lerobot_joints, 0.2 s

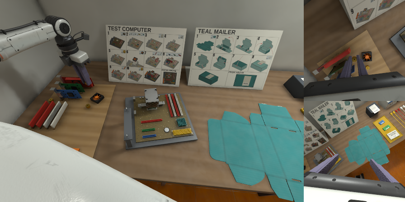R joints 120 56 -69 125 -72 107 -85, 369 -219 389, 42 3 -91, -34 -92 -19, 128. L joints 75 72 -77 76 86 -87 0, 464 532 89, 1 0 -100, -6 -100 0, 19. Torso joints 384. Base. Camera 141 31 529, 59 26 -77, 40 -92 0
{"right_j1.pos": 119.8, "right_j2.pos": 56.4, "right_j3.pos": -68.8, "right_j4.pos": 125.4, "right_j5.pos": -72.1, "right_j6.pos": 107.2, "right_j7.pos": -84.6, "right_grip.pos": 100, "left_j1.pos": 75.1, "left_j2.pos": 71.8, "left_j3.pos": -77.5, "left_j4.pos": 75.5, "left_j5.pos": 85.8, "left_j6.pos": -87.0, "left_j7.pos": -0.2, "left_grip.pos": 15, "t1.pos": 384.2, "forward.pos": 0.0, "left.pos": 0.0, "turn_left.pos": 0.0}

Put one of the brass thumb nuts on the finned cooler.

{"right_j1.pos": 119.8, "right_j2.pos": 56.4, "right_j3.pos": -68.8, "right_j4.pos": 125.4, "right_j5.pos": -72.1, "right_j6.pos": 107.2, "right_j7.pos": -84.7, "right_grip.pos": 100, "left_j1.pos": 80.1, "left_j2.pos": 71.7, "left_j3.pos": -74.4, "left_j4.pos": 76.4, "left_j5.pos": 85.5, "left_j6.pos": -95.2, "left_j7.pos": 1.7, "left_grip.pos": 10, "t1.pos": 384.2, "forward.pos": -0.1, "left.pos": 0.0, "turn_left.pos": 0.0}
